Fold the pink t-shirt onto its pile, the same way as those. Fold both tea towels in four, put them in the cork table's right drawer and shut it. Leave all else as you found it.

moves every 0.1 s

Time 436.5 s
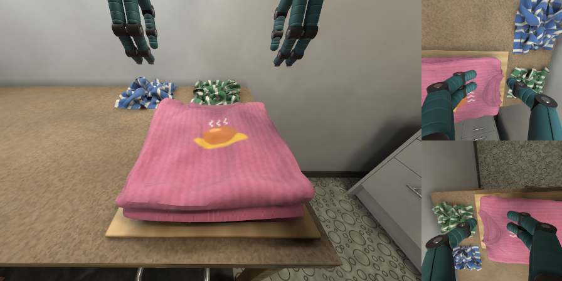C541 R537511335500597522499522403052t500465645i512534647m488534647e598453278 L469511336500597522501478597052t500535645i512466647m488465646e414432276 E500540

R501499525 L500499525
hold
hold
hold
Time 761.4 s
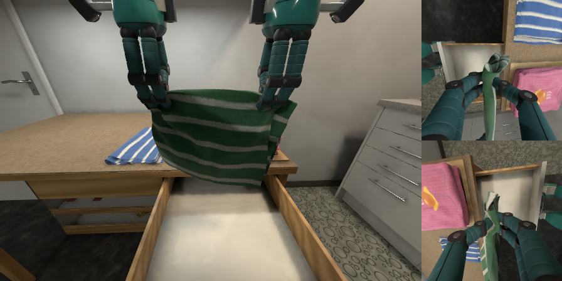C526 R526511311500599515500515401000t500494645i512508647m488507647e595465278 L479511312500599514500486599000t500507644i512489647m488490646e411440274 E500526

B500481505
B500483504
B500486504
B500489503
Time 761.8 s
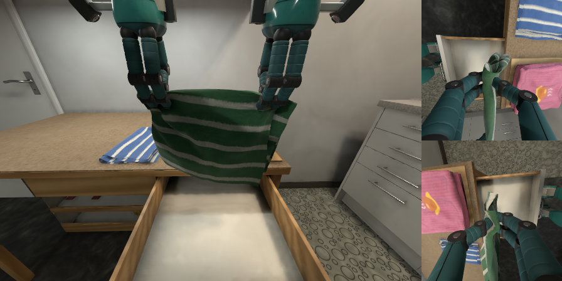C526 R526511311500599515500515401000t500494645i512508647m488507647e595465278 L479511312500599514500486599000t500507644i512489647m488490646e411440274 E500526

B500492502
B499495501
hold
hold
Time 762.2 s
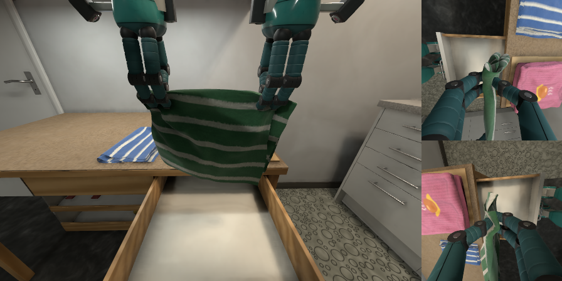C526 R526511311500599515500515401000t500494645i512508647m488507647e595465279 L479511312500599515500485599000t500507644i512489647m488490646e411440275 E500526

hold
hold
hold
hold
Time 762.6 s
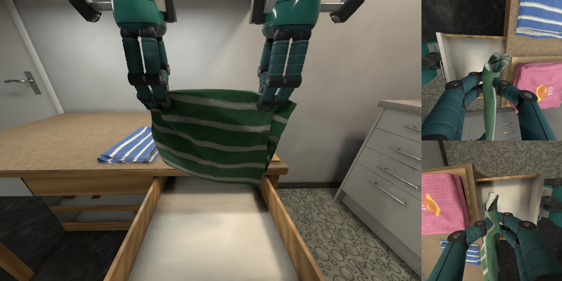C526 R526511311500599515500515401000t500494645i512508647m488507647e595465279 L479511312500599514500486599000t500507644i512489647m488490646e411440274 E500526

hold
E499506
E499528
E500555
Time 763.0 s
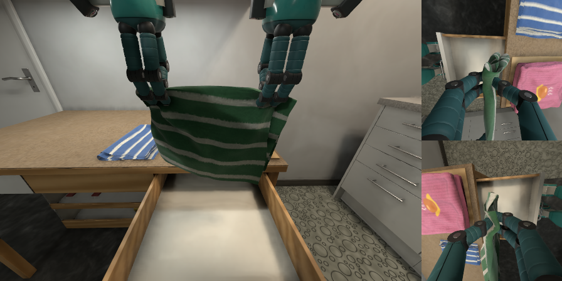C528 R525510311500599515501515401000t500494645i512508647m488507647e595464279 L479510312500599515500485599000t500507644i512489647m488490646e411439274 E500528

E500574
E500570
E500546
hold
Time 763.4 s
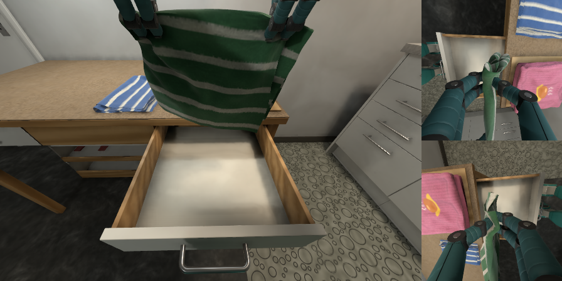C545 R525504314500599515501515401000t500494645i512508647m488507647e595458281 L479504315500599515500485599000t500507644i512489647m488490646e411432277 E500544

hold
hold
hold
hold
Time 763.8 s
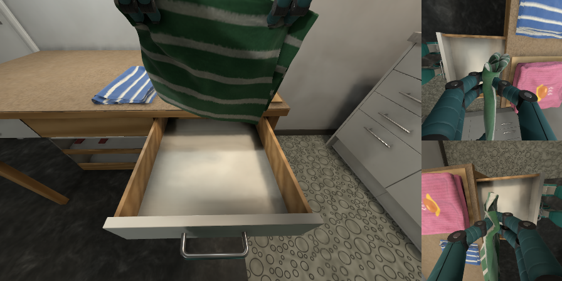C546 R525503314500599515501515401000t500494645i512508647m488507647e595457281 L479503315500599515500485599000t500507644i512489647m488490646e411432277 E500546

hold
hold
R499509500501500500500 L499510500501500500500
R498519500502499500500 L499521500502499500500
R498523501502499500500 L499525500503499500500
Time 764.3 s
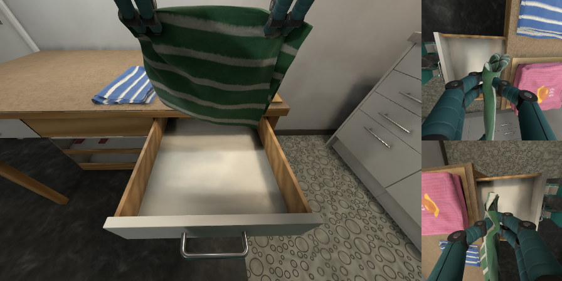C546 R525507314500599517501517401000t500494645i512508647m488507647e595460281 L479508315500599516500484599000t500507644i512489647m488490646e411434278 E500546

R498521502503500500500 L498523501503499500500
R498521502503500500500 L498522501503499500500
R498521502502499500500 L499523501
R499520503502499500500 L499522501502500500500
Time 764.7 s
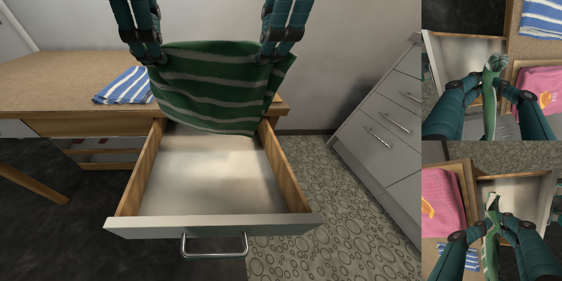C546 R524517315500598520502520402000t500494645i512508647m488507647e595465281 L478518316500598520499480598000t500507644i512489647m488490646e411439279 E500546

R499521503503499500500 L498522502503499500500
R499520503503500500500 L499521502503499500500
R499519503503500500500 L499521502503499500500
R499519505503499500500 L499520504504500500500e503508503
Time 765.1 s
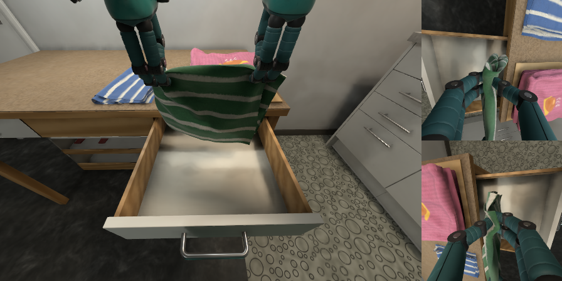C546 R524525316500597524502524403000t500494645i512508647m488507647e595470281 L477528316499597524498476597000t500507644i512490647m488490646e412444281 E500546

R499520508503499501500 L499520506504500500500
R500519512504500500500 L499520510504500500500
R500518514505500500500 L499519514504500500500
R500517513505500500500 L499518515504500500500
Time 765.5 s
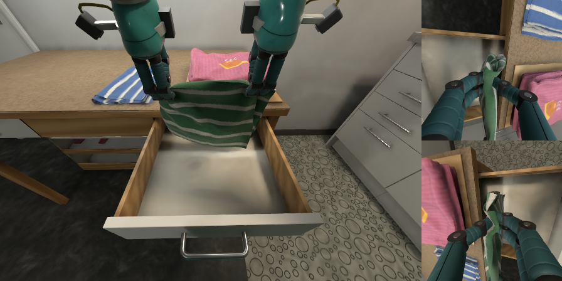C546 R523534321499595530503530405000t500494645i512508647m488507647e595474281 L477536321499596530498470596000t500507644i512490647m488490646e413449283 E500546

R500518511504500500500 L500519512505500500500
R500520506504500500500 L501520506505500500500
R500521501505500500500 L500520501505500500500
R500521496505500501500 L500521496505500500500
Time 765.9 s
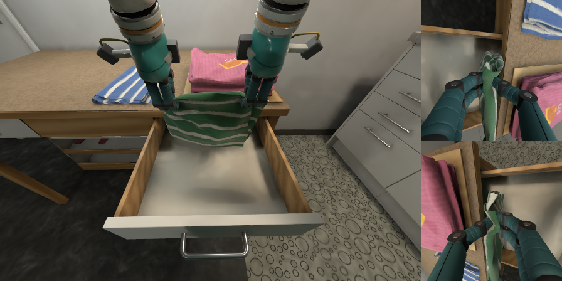C546 R523543324499593536503536407000t500494645i512508647m488507647e594479280 L477545324499593536498464593000t500507644i512490647m488490646e415455284 E500546

R500521492505500501500 L500522493505500500500e503513502
R500521491504500500500 L500521492504500500500e503512502
R500521491503500500500 L500520491503500500500m500517492
R501520490502500500500 L500520490
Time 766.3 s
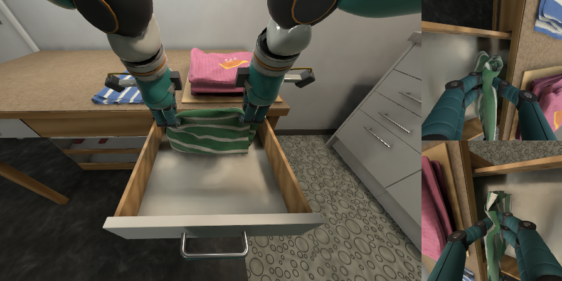C546 R523552321499591541502541409000t500494645i512508647m488507647e595486278 L477554321499591542498458591000t500507644i512490647m488490646e416461285 E500546

R500519489502500500500 L500520489501500500500
R500519488 L500519488502500500500
R501520488501500500500 L500518487
R501519487501500500500 L501518488501500500500
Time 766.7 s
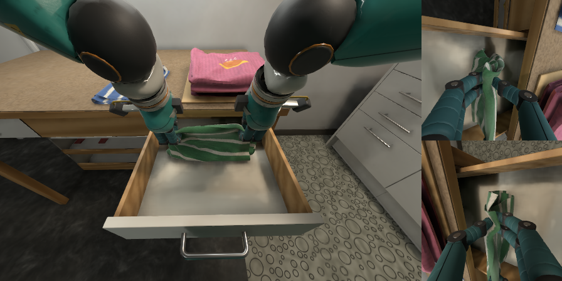C546 R524561316499590543502543410000t500494645i512508647m488507647e595491276 L477563316499590543498457590000t500507644i512490647m488490646e416468285 E500546

R500518487501500500500 L500518487501500500500e504513500
R500518487501500500500 L500517487
R500518486 L500517487
R501518485 L500517486
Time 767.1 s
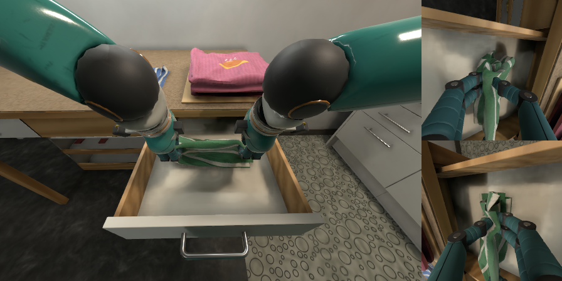C546 R524569310499590544502544410000t500494645i512508647m488507647e595497273 L477570310499590544498456590000t500507644i512490647m488490646e417474284 E500546

R501517486 L500517485
R500517486 L501516485
R500517485 L500516485
R501516484499500500500 L500515485499500500500e504511498
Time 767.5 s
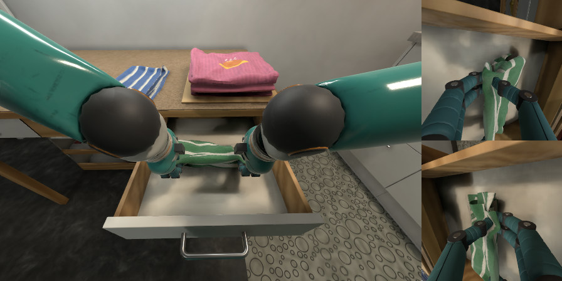C546 R524576304499590544502544410000t500494645i512508646m488507647e595502270 L477578303499590544498456590000t500507644i512490647m488490646e418481283 E500546

R501515484497500500500 L500514484498500500500
R500514484496500500500 L501513484496499500500
R500514484496500500500 L500513484496500500500
R501508490 L500507490497500500500
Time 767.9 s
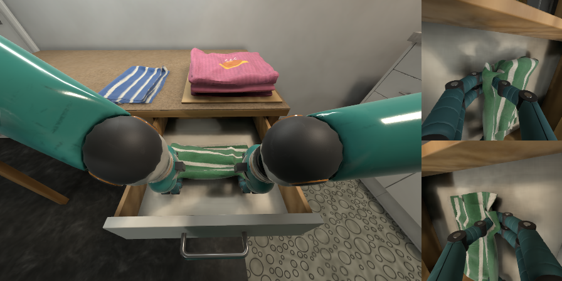C546 R524583296499592540502540408000t500494645i512508646m488507647e595506268 L478584296499592540498460592000t500507644i512490647m488490646e419486282 E500546

R500502497499500500500
R500500500
hold
hold
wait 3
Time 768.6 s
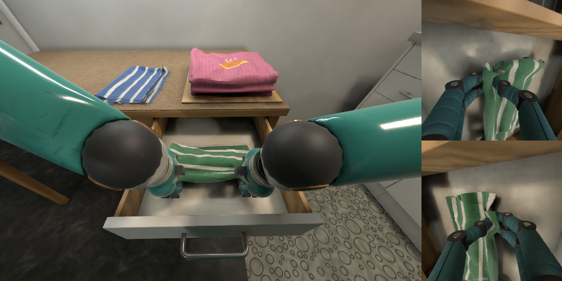C546 R524583295499592539502539408000t500494645i512508646m488507647e595506268 L478584295499592539498461592000t500507644i512490647m488490646e419486282 E500546

hold
hold
R499491505 L500492505501500500500
R499483510 L499484510
R500479512501499500500 L499480511e497482504
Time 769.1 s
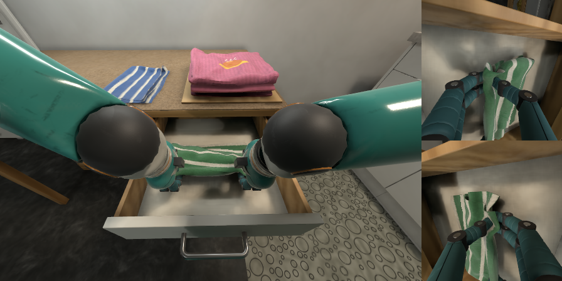C546 R524580298499592539502539408000t500494645i512508646m488507647e595504269 L477581297499592540498460592000t500507644i512490647m488490646e418483282 E500546

R500480511 L500481510501500500500e498482504
R500480511 L500481511e498484503
R499480511 L499481512e497484502
R499480512 L500481511e497484502
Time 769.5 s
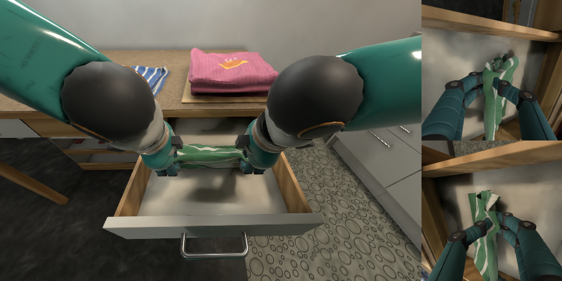C546 R524569303498592540503540408000t500494645i512508647m488507647e596498272 L477571303499591541498459591000t500507644i512490647m488490646e417476284 E500546

R500481512 L500481511e497483501
R500481511 L500481511499500500500e497483501
R500480511499500499500 L500481512e497483501
R500480511498500499500 L499482512498500500500e497483501
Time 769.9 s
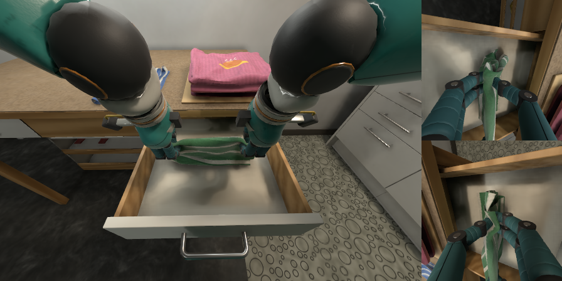C546 R524561308499592539503539408000t500494645i512508647m488507647e596493275 L477563308499592539498461592000t500507644i512490647m488490646e416469284 E500546

R499479513498501500500 L499481512e497483500
R500480512498500500500 L500481511498500500500e498484500
R500480512498500500500 L500481512e498484499
R500481512498500500500 L500481512498500500500e498485499
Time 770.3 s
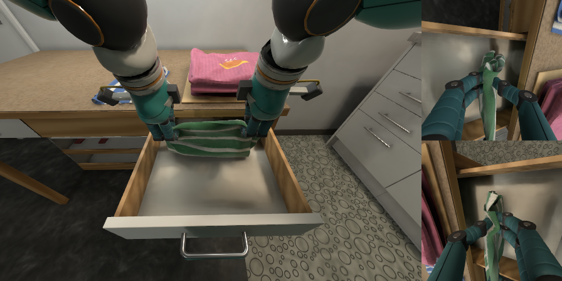C546 R523552314499593536503536407000t500494645i512508647m488507647e596487277 L477554313499593537498463593000t500507644i512490647m488490646e415462284 E500546

R499481513499500500500 L500481513e498485499
R500483513498500500500 L499483513498500500500e499487499
R500481514498500500500 L499482514498500500500e499487499
R499482515498500500500 L500482514498500500500e500488499
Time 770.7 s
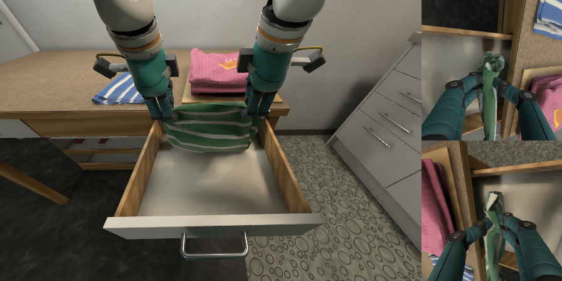C546 R523544319499594533503533406000t500494645i512508647m488507647e595481279 L477547319499594534498466594000t500507644i512490647m488490646e414455284 E500546

R500484515 L500484514498500500500e500490500
R499483516499500500500 L500483516e501490499
R500484516498500500500 L499483516498500500500e501491499
R500483517498500500500 L499482517e502491499
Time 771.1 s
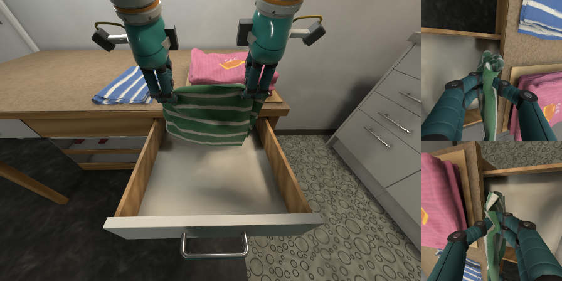C546 R523537326499595531503531405000t500494645i512508647m488507647e593476281 L477539326499595531498469595000t500507644i512490647m488490646e415451283 E500546

R500486515498500500500 L500486516498499500500
R499491510 L500491510
hold
hold
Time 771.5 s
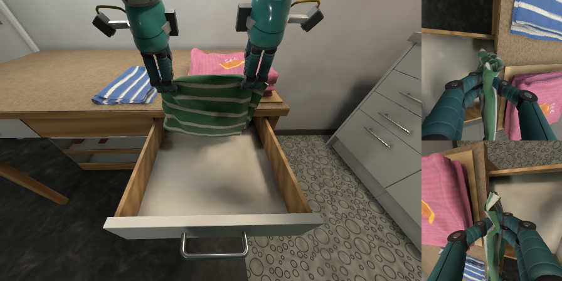C546 R523534330499596530503530405000t500494645i512508647m488507647e591474282 L477536329499595530497470595000t500507644i512490647m488490646e416449283 E500546

hold
hold
hold
hold
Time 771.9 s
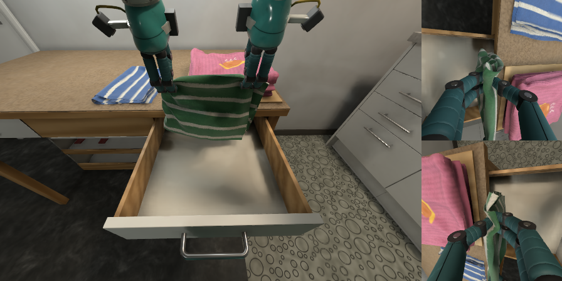C546 R523534330499595530503530405000t500494645i512508647m488507647e591474282 L477536329499595530497470595000t500507644i512490647m488490646e415449283 E500546

hold
hold
hold
hold
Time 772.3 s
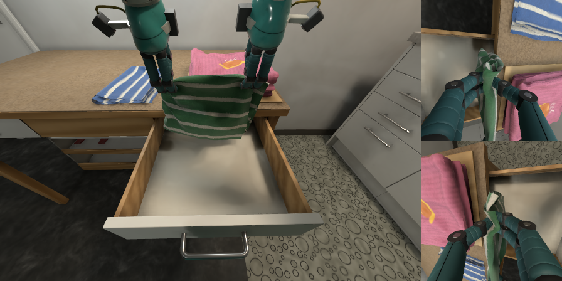C546 R523534330499595530503530405000t500494645i512508647m488507647e591474282 L477536329499595530497470595000t500507644i512490647m488490646e415449283 E500546

hold
hold
hold
hold
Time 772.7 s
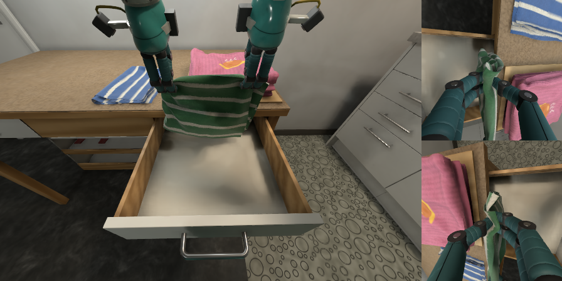C546 R523534330499595530503530405000t500494645i512508647m488507647e591474282 L477536329499595530497470595000t500507644i512490647m488490646e415449283 E500546

R501505499 L500506499
R501511498 L501511499501501500500
R501514498501500500500 L501512498
R501511497502500500500 L500510497501500500500
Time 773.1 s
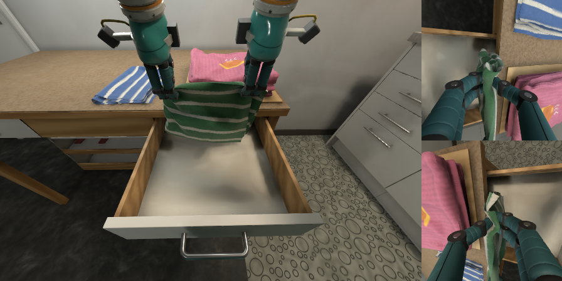C546 R523538329499595531503531405000t500494645i512508647m488507647e592476282 L477540329499595531498469595000t500507644i512490647m488490646e416451284 E500546

R501509495 L500509496
R501508494502500500500 L501509494502500499500
R501508491 L500508491
R500507489502500500500 L499507489502500500500
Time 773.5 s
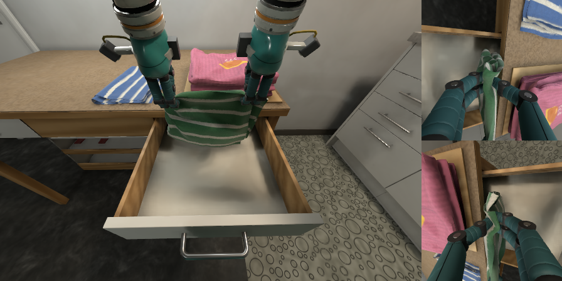C546 R524542326499594533503533406000t500494645i512508647m488507647e593478280 L477544326500594533498467594000t500507644i512490647m488490646e415454284 E500546

R500506488 L500506489
R500506488502500500500 L500506488501500500500
R500505489 L500506488502500500500
R500505489501500500500 L500505489e501500501
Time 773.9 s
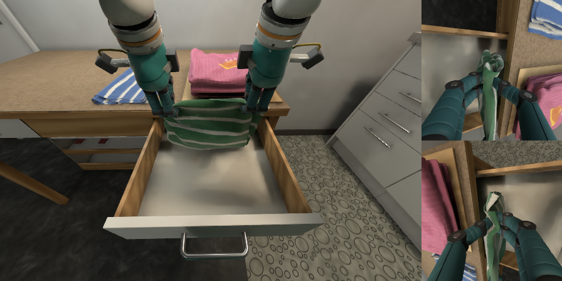C546 R524544321499594535502535406000t500494645i512508647m488507647e595480279 L477546321500594535498465593000t500507644i512490647m488490646e414455284 E500546

R501505489501500500500 L501505489501500500500
R501506489502500500500 L501505489501500500500
R500506490 L500506490502500500500
R500508490501500500500 L500508491
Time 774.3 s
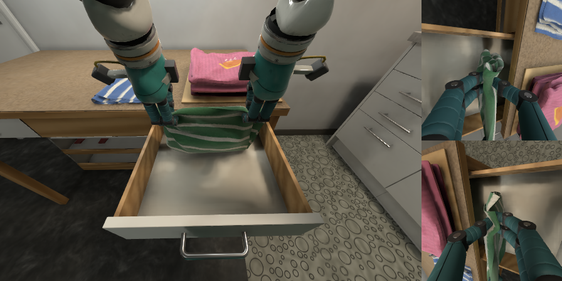C546 R524547316499593537502537407000t500494645i512508647m488507647e596482278 L477549316500593538498462593000t500507644i512490647m488490646e414456284 E500546

R500509491501500500500 L500510491501500500500
R500509493501500500500 L500510492501500500500
R500506496501500500500
hold
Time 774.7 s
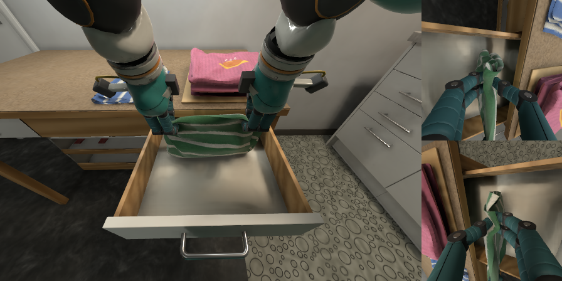C546 R524550313499592539502539408000t500494645i512508647m488507647e597485277 L477552313500592539498461592000t500507644i512490647m488490646e414459284 E500546

L500500500
R500500500
hold
hold
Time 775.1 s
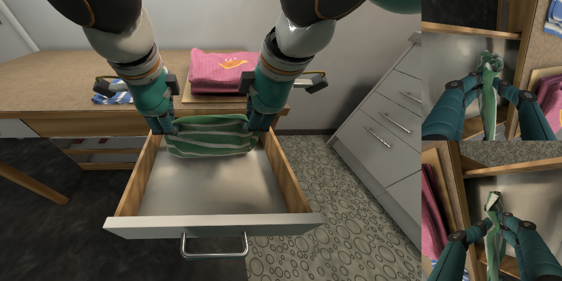C546 R524550313499592539502539408000t500494645i512508647m488507647e597485277 L477552313500592539498461592000t500507644i512490647m488490646e414459284 E500546

L499500500
hold
L499500500
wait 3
R500498508 L499498508
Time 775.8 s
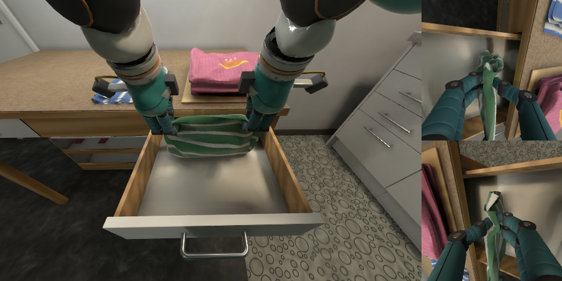C546 R524550313499592539502539408000t500494645i512508647m488507647e597485277 L477552313500592539498461592000t500507644i512490647m488490646e414459284 E500546

R500496516 L499496516
R500496517 L500496517501499501500
R500498514 L500498513
R500499509 L500498509e503496501
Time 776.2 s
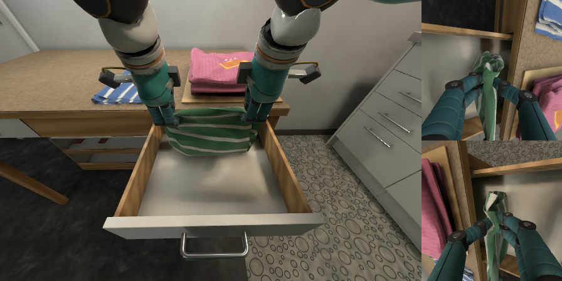C546 R524549319499592539502539408000t500494645i512508647m488507647e595483278 L477551319499592539498461592000t500507644i512490647m488490646e415458284 E500546

R500500505 L500499506
R500502501501500500500 L500502501
R500505497 L500506497501500500500
R500509494501500500500 L500509494502500500500
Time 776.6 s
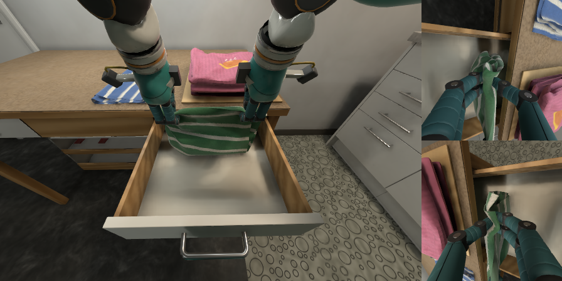C546 R524550321499592539502539408000t500494645i512508647m488507647e595484278 L477552321498592540498460592000t500507644i512490647m488490646e416458285 E500546

R500512492502500500500 L500511492
R500511491 L500511491501500500500
R500509492501500500500 L500509492
R500509492501500500500 L500508492501500500500
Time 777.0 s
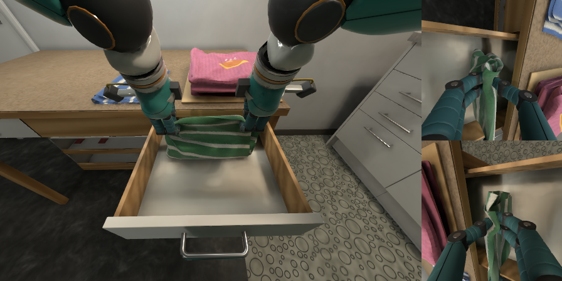C546 R524554318499591541502541409000t500494645i512508647m488507647e596487277 L477556317498591541498459591000t500507644i512490647m488490646e416462285 E500546

R500509491501500500500 L500509491501500500500
R500508491501500500500 L501508491501500500500
R501508491501500500500 L501508492501500500500
R501509492 L500509492501500500500
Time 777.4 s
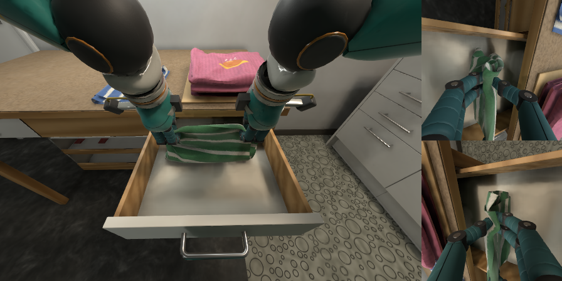C546 R524558313499590543502543410000t500494645i512508647m488507647e596490276 L477560314498590543498457590000t500507644i512490647m488490646e416465285 E500546

R500509493501500500500 L500509491501500500500e502506500
R500509492 L500509492e502505500
R500510492501500500500 L500509493501500500500e501507500
R500510493 L500510493e501509500
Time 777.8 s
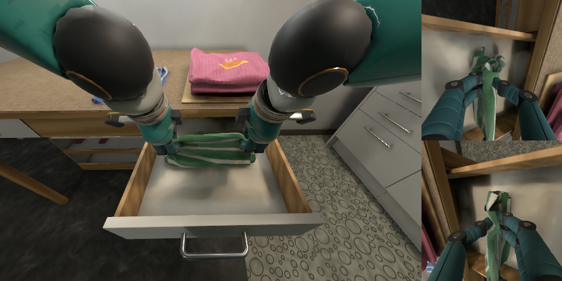C546 R524562310499590544502544410000t500494645i512508647m488507647e596493274 L477564310498590544498456590000t500507644i512490647m488490646e417469285 E500546

R500509493 L500509493501500500500e501508499
R500509492501500500500 L500509493
R500510492 L500510492
R500510493 L500510492
